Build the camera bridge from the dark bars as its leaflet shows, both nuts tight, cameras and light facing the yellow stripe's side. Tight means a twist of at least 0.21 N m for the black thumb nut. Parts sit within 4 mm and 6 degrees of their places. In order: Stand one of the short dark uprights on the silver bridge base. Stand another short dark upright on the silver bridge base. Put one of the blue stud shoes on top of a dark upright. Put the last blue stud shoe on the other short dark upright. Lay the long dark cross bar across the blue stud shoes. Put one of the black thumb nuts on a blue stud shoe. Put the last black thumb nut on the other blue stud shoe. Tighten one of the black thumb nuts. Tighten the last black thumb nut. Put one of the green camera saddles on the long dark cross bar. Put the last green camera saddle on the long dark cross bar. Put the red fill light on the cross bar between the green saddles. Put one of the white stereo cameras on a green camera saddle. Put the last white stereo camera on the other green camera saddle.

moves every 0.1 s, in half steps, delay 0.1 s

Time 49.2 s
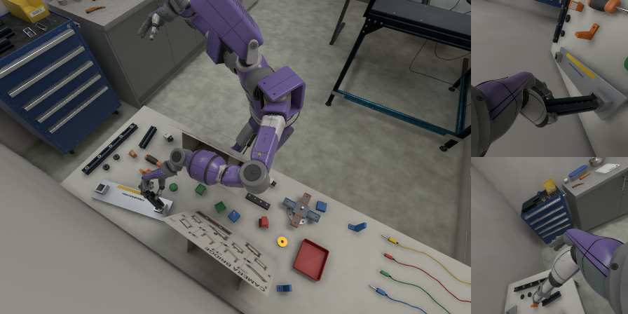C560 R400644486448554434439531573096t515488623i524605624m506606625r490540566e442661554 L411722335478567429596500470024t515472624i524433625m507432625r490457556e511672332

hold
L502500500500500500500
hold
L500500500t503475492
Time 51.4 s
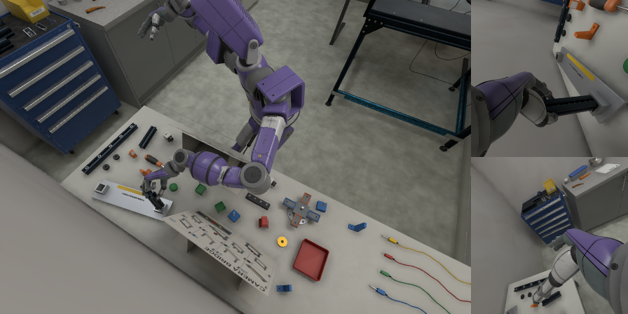C560 R400644486448554434439531573096t515488623i524605624m506606625r490540566e442661554 L411724336476567429596505472024t515472624i524433625m506432625r490457556e512675333

L502528501500498500500
L504534501
L504534499t507476492m500510497
L502524500
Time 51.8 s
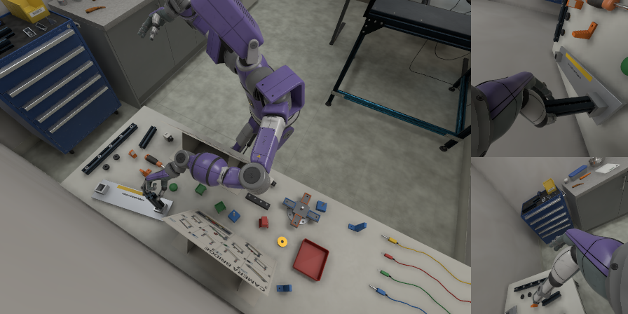C560 R400645486448554434439531573096t515488623i524605624m506606625r490540566e442661554 L411727337476566429596506473024t512472624i523433625m506432625r490457556e512677333

L504522501
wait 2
L504520499t506476492i499512497m500512496
L504516499
L502508500
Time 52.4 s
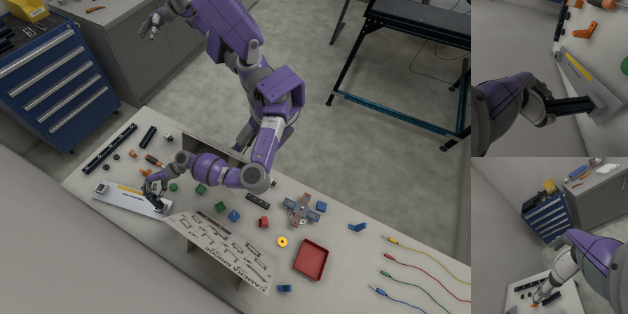C560 R400645486448554434439531573096t515488623i524605624m506606625r490540566e442661554 L411727337476566429596506473024t511471624i524433625m506432625r490456556e512677333

L502498500
L502486500
L502474500t504477492m499511495
L502470500e501478496
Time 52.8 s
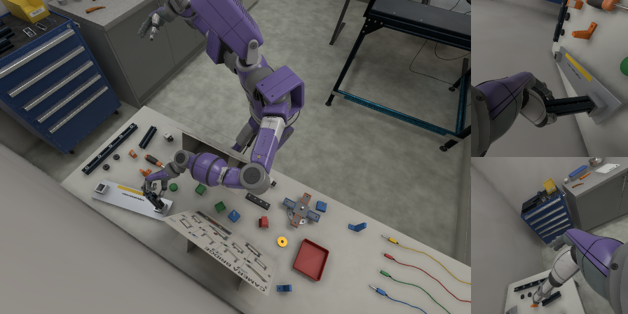C560 R400644486448554434439531573096t515488623i524605624m506606625r490540566e442661554 L412725337476567429596505473024t514472624i524433625m507432625r490457556e512676333

L500476500t503478493m499510496
L500484500
L500490500t503477492
hold
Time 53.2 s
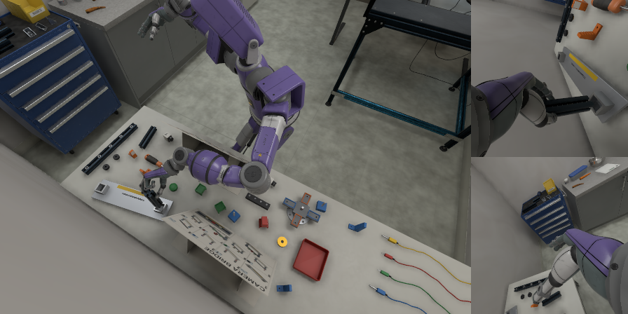C560 R400644486448554434439531573096t515488623i524605624m506606625r490540566e442661554 L412721337476567429596505473024t513472624i524433625m507432625r490457556e512673332

hold
hold
L500502500
L500506500500502500500
L500512502498502500500
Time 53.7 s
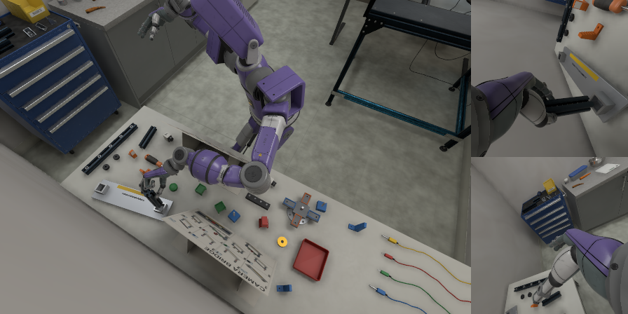C560 R400644486448554434439531573096t515488623i524605624m506606625r490540566e442661554 L412721337476567429596505472024t513472624i524433625m507432625r490457556e512673332

L500516502498502499500
L501518504498502499500
L500516502
L500514502
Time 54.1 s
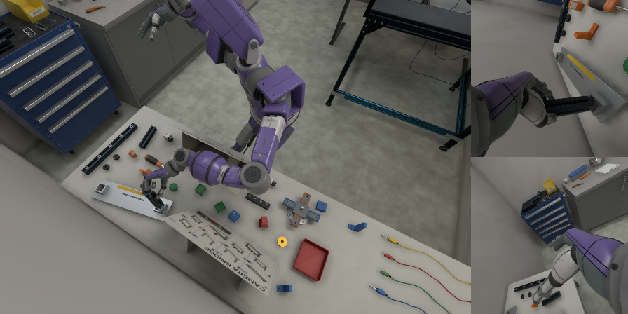C560 R400644486448554434439531573096t515488623i524605624m506606625r490540566e442661554 L412725337476566429596504471024t513472624i524433625m507432625r490457556e512675333

L500512500
L500510500t502477492i498513496
hold
L499502502
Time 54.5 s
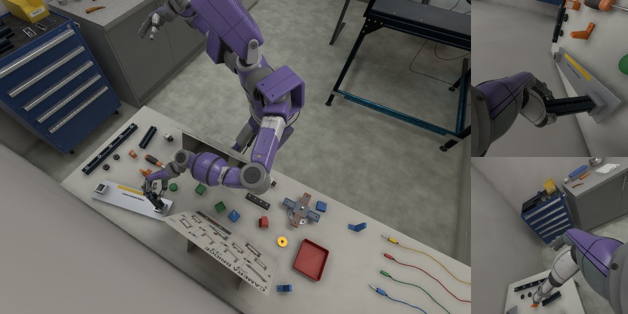C560 R400644486448554434439531573096t515488623i524605624m506606625r490540566e442661554 L412727337476566429596504471024t512472624i524433625m507432625r490457556e512676333

hold
L500500500
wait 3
L500504500
L500510500
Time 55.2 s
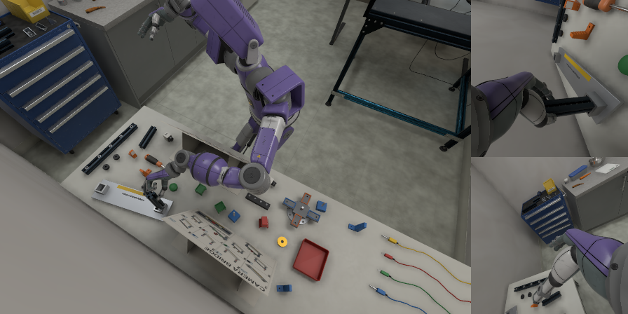C560 R400644486448554434439531573096t515488623i524605624m506606625r490540566e442661554 L412727337476566429596504471024t512472624i524433625m507432625r490457556e512676333

L500518500
L502528501t504476491m500511496
L504536501t505475491
L504542501t508474491i498513496m499512495
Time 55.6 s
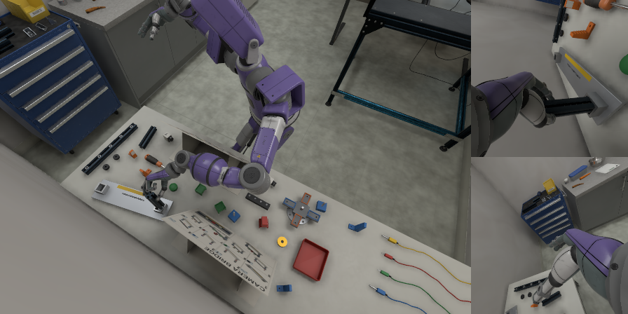C560 R400644486448554434439531573096t515488623i524605624m506606625r490540566e442661554 L411728337474564428595506471024t509472623i524434625m507432625r490456556e512678334

L506544499t508473490m499513495
L506546499
L508546498
hold
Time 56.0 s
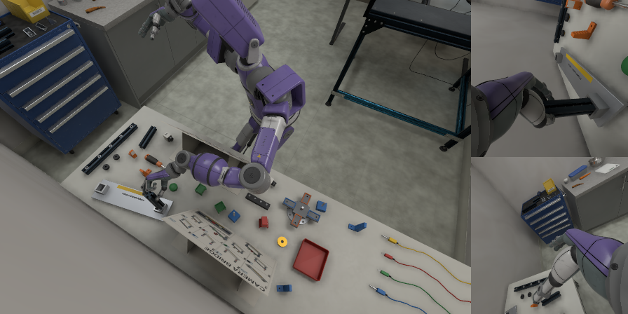C560 R400645486448554434439531573096t515488623i524605624m506606625r490540566e442661554 L411728337473564428595507471024t509472623i523434625m506432625r491456556e512678334

hold
L508544498
L508540498
L508532498
L508522498t509474491m499512495
L506510499e500490498
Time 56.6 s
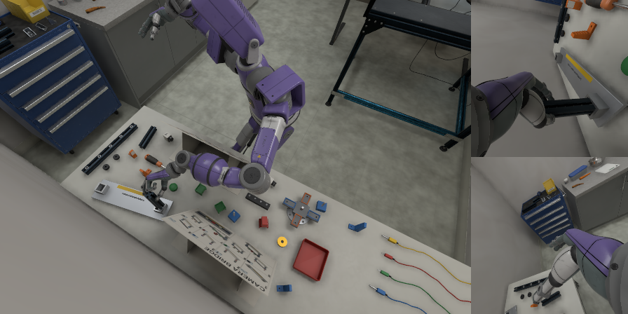C560 R400645486448554434439531573096t515488623i524605624m506606625r490540566e442661554 L411728337474565428595507471024t509472623i523434625m506432625r491456556e512678333

L506498499e499484496
L504490499
L500482500
L498482500t504473490
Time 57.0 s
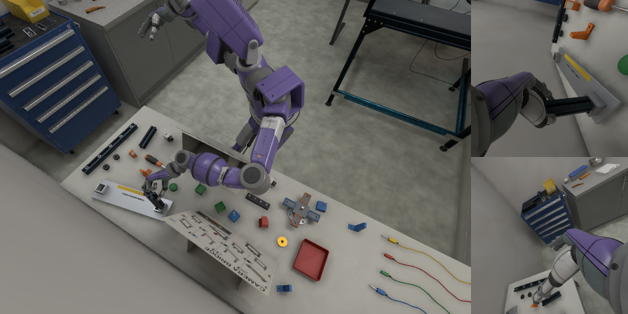C560 R400644486448554434439531573096t515488623i524605624m506606625r490540566e442661554 L412725337475566429596504471024t513472624i523433625m506433624r490456555e512675333

L500490500
hold
hold
hold
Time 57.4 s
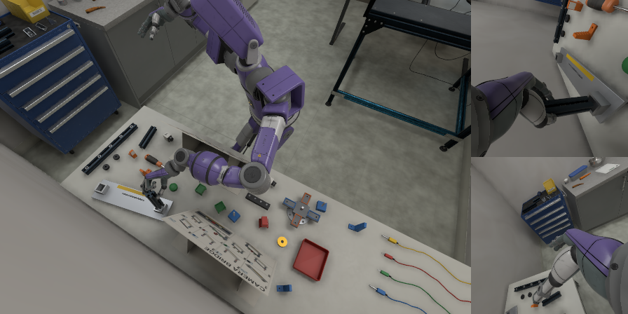C560 R400644486448554434439531573096t515488623i524605624m506606625r490540566e442661554 L412724337476566429596504471024t512472624i523433625m506432624r490456555e512674333

L500502500
L498504500t503473490i499514496
L498508500
L498510500498498500500
L498510500
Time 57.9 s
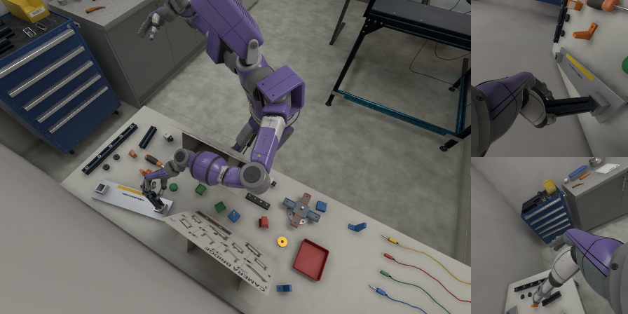C560 R400644486448554434439531573096t515488623i524605624m506606625r490540566e442661554 L411725337476565428596504472024t511472623i524434625m506432625r490456555e512675333

L498510500500498498500
L500512498
L500512500t503474491m500512496
L500510500
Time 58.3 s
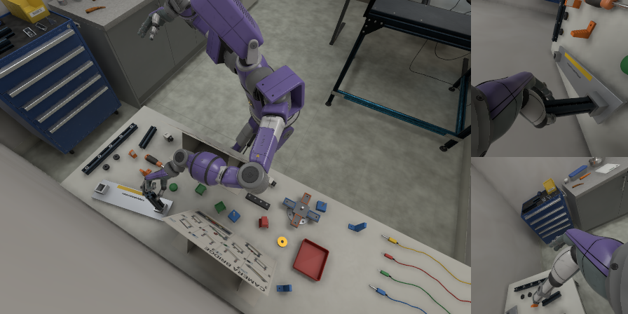C560 R400644486448554434439531573096t515488623i524605624m506606625r490540566e442661554 L411728337477565428596503473024t511472623i524434625m506432625r490456555e511677334

L500506500
hold
hold
hold
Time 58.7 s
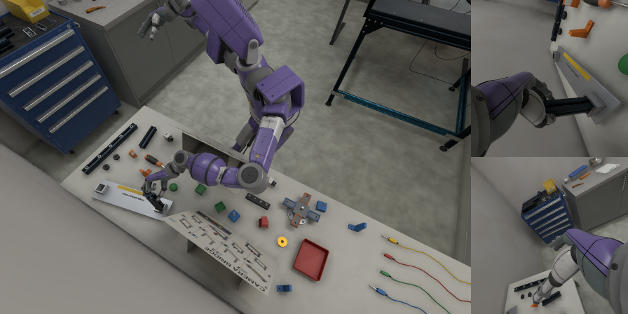C560 R400644486448554434439531573096t515488623i524605624m506606625r490540566e442661554 L411728337477565428596504472024t511472623i524434625m506432625r490456555e511677334

L500504500t503475491i498513496m500511496
L500510500
L500520502
L502524501
L502522500
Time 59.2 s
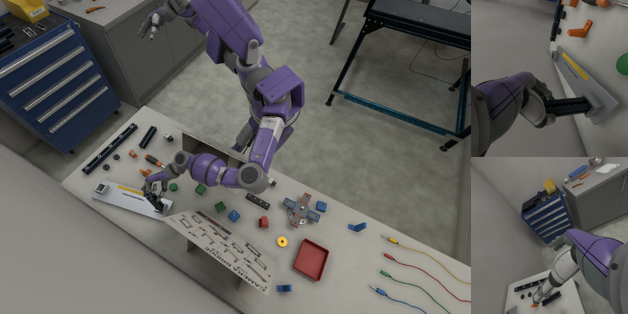C560 R400644486448554434439531573096t515488623i524605624m506606625r490540566e442661554 L411731337477565428596504473024t511472623i523433625m507432625r490456555e510679334

L500520500
L500514500
L500508500
hold
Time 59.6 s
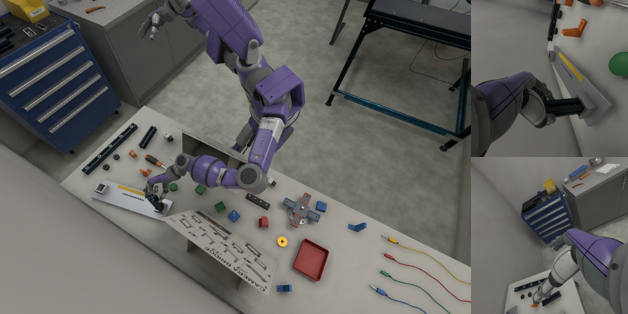C560 R400644486448554434439531573096t515488623i524605624m506606625r490540566e442661554 L411735337477565428596504473024t511472623i523433625m507432625r490456555e510681335

hold
L500502500
L500500500t502481494i499510497m499508497
Lt500493498i500503499m500503499
Lt500501500i500499500m500499500
Lt500501500i500499500
Lt500501500i500498500m500498500
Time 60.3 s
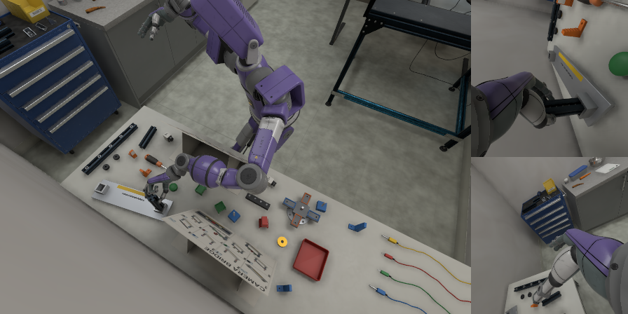C560 R400645486448554434439531573096t515488623i524605624m506606625r490540566e442661554 L411735337477565428596503473028t511474624i524431625m507430625r490456555e510681335

Lt500502500i500498500m500498500
L500498500t501507500i500495500m500494500r500501502
Lt503507500m500496500
Lr500503507
Lt503501500r500503507
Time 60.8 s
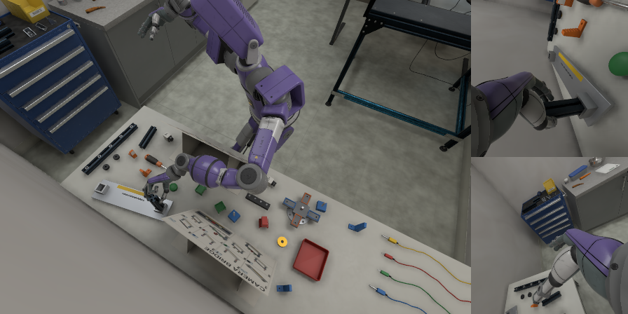C560 R400644486448554434439531573096t515488623i524605624m506606625r490540566e442661554 L411735337477565428596503472039t512480624i524427625m507425625r490458557e510680335

Lt502500501m499500500r500502506
Lr500500504
hold
hold
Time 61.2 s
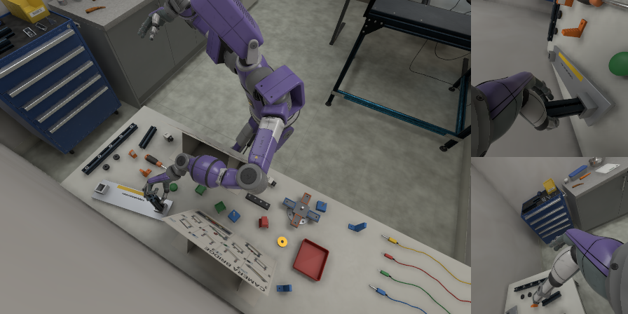C560 R400644486448554434439531573096t515488623i524605624m506606625r490540566e442661554 L411734337477565428596503472040t515481624i524426625m506425625r490460565e510680335

R489508497502498500500t500505501i500491501m500494500 L500496502t500503500i500496500m500497500
R478518493504496499500t500511501i500486501m500489500 L503488505
R458536488506490500500t500511501i500487500m500488500 L505472513
R441552480509486502500t500513500i500489500m500488500 L506458517t500502500i500498500m500498500e500476494
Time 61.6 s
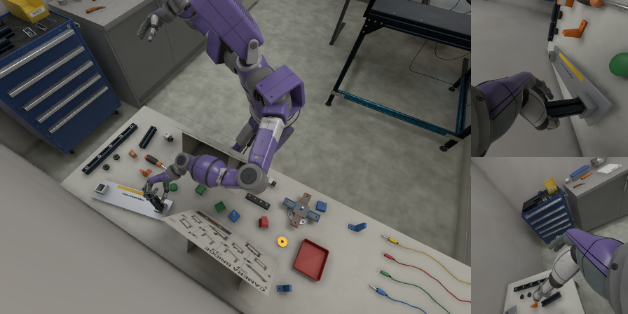C560 R397647485449556434438529572085t515496624i524594626m506598625r490540566e442664553 L412733338477565428596503473045t515483624i524423625m506423625r490460566e511679334

R431570474511484501500t500512500i500488500m500488500 L512442514500496500500t500504500i500496500m500496500e502468491
R429582471511482503500t500512500i500494500m500488500 L516424504500492500500e506464490
R436594469511480503500t500505500i500495500m500495500 L520410491500488500500e510458489
R444600467513480503500t500504500m500496500 L522396480500484500500e510452489
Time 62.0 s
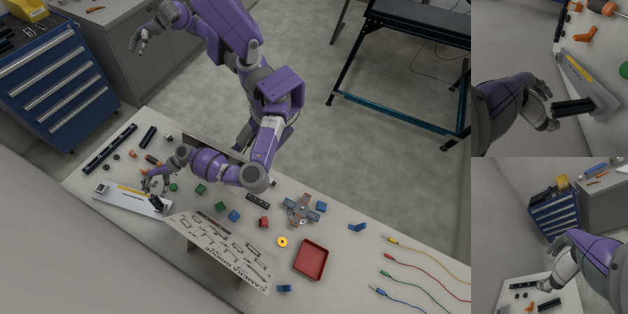C560 R382663479458560432428523566058t515510624i524582625m506583625r490540566e442674552 L414718340479565427597504476053t514487624i524419625m506419625r490460566e512671332

R454606466514480505500t500503500i500497500 L524394473500482500500e510450489
R464610464512480505500t500513499i499493499m500493499r500500498 L527390468500480500500
R476608465509482504500t500501500i500499500m500499500r500501500 L530394465500478498500
R485610465510482506500i500502500r500500501e509530494 L534394462500474498500
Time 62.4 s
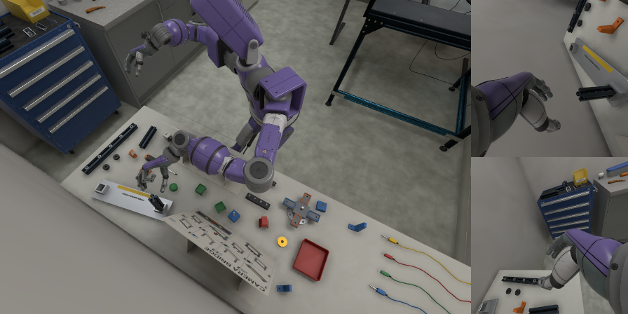C560 R373686471467566433418515556044t515518624i523577625m506578625r490540565e444680551 L420695334489565425599504490053t514487624i524419625m506419625r490460566e515661330

R493614465510482506500r500500501e508536490 L537400459500472500500
R499618463510484506500e510550483 L539402453500470500500
R507614463509484504500 L539420453500470500500
R511614464509484504500 L537432458500472500500
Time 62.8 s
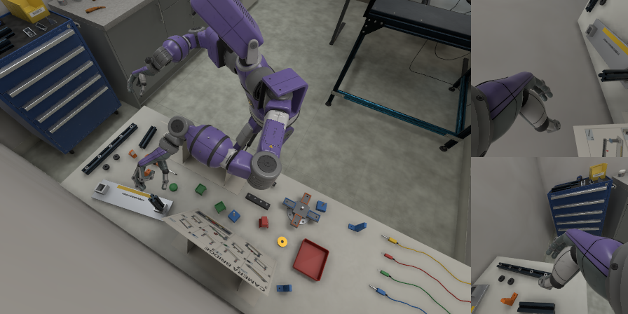C560 R372711464473570434411508546052t515513624i524580625m506580625r490540566e446690548 L429673324505565424599504511053t514487624i524419625m506419625r490460566e517652330

R518614466508486506500 L527460468500480498500
R521610468508486506500 L515474480500488498500
R523602469507488504500e523552478 L508488490500492500500
R520582474505490503500
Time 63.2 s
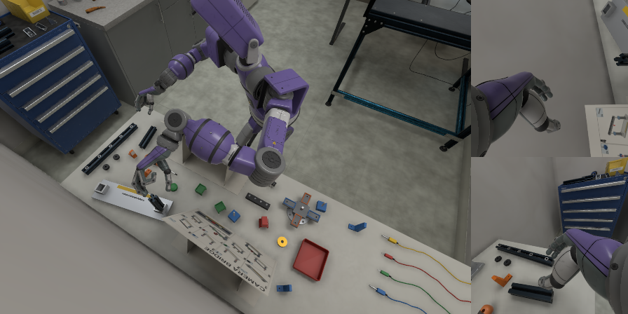C560 R376736456477573436407503536052t515513624i524580625m506580625r490540566e451704542 L435665318516565426597503524053t514487624i524419625m506419625r490460566e517649330

R516562481502492501500
R512538489502496501500 L500500500
R505518497
hold
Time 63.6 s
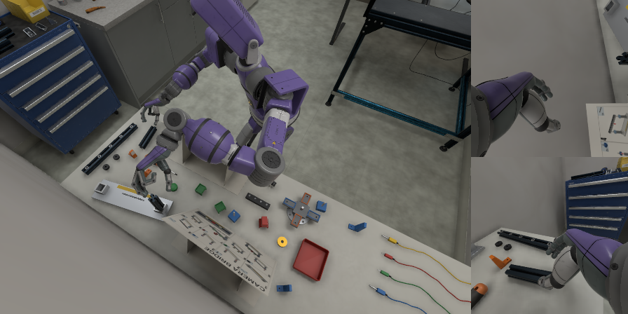C560 R379747453479574437405500531052t515513624i524580625m506580625r490540566e454709539 L435665318516565426597504524053t514487624i524419625m506419625r490460566e517650330

L500500500
hold
R500500500t500503500i500497500m500497500
R500504498t500507500
R499512494t500503500i500498500m500498500
R497522488t500507499i500497500m500497499r500500499
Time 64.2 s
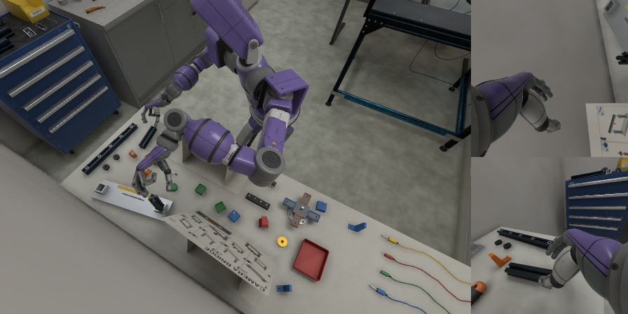C560 R379748453479575437405500531045t515517624i524578625m506578625r490540566e454709538 L435665318516565426597504524053t514487624i524419625m506419625r490460566e517650330

R496532485t500498500i500499500m500499500r500499500
R494538483i500501500r500500501
R496540483i500501500m500501500r500500501
R497534488m500501500
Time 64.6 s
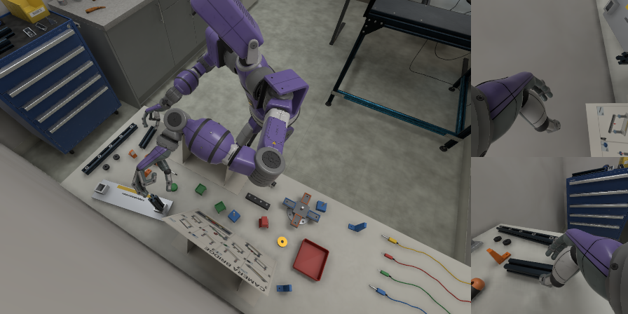C560 R378755449479575437405500531045t515517624i524577625m506577625r490540566e455715533 L435665318516565426597504524053t514487624i524419625m506419625r490460566e517650330

R498526492
R499518496
R498510499
R500508500500500500500
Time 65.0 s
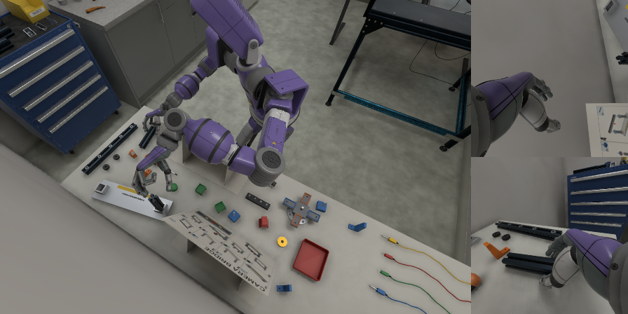C560 R377760448479574437405500531046t515516624i524577625m506576624r490540567e456717531 L435665318516565426597504524053t514487624i524419625m506419625r490460566e517650330

Re497496503
R502506500
Rt500503500i500498500m500499501
Rt500509500i500492500m500493501
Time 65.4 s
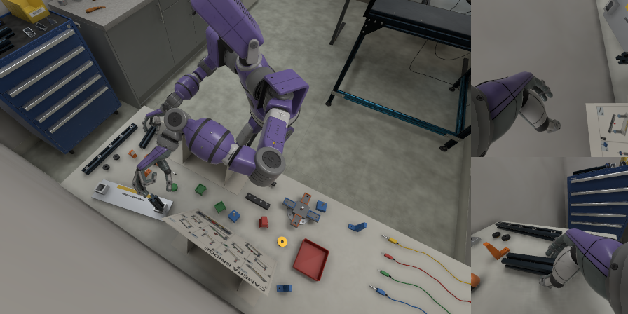C560 R377760448478574437405499531045t515516624i524577625m507576624r490540567e455716531 L435665318516565426597504524053t514487624i524419625m506419625r490460566e517650330

Rt500512500i500488500m500490501
Rt500510500i500490500m499489501
Rt501510498i499496499m499495499r500500499
Rt502523492i498490497m499490496r500500497
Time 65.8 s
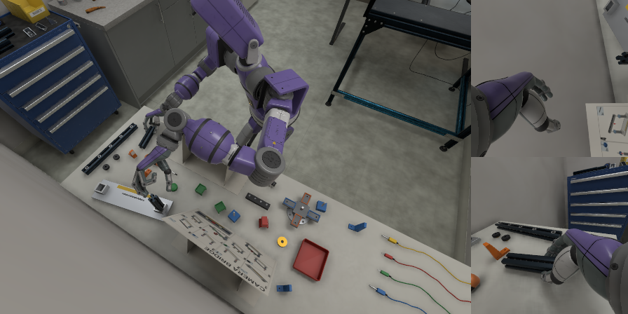C560 R377760448478574437405499531027t515526625i524567626m507568626r490540567e455716531 L435665318516565426597504524053t514487624i524419625m506419625r490460566e517650330

Rt504536484i498482494m498484493
R502500500t504535484i498480493m498482492r500500497
R502492501t505536483i497477492m498480492r500500497
R502480501t505535484i497478492r500500497
